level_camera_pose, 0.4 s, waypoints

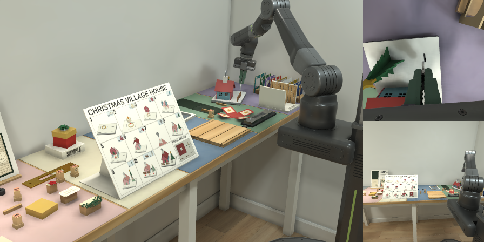R 334 645 2396, -11 99 3, 95 11 -30, 3. Base. Camera 1580, 1 34 94, 100 -2 0
R584661849489599503595511470003 B500500500

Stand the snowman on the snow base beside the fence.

R584665851488599503595512472000
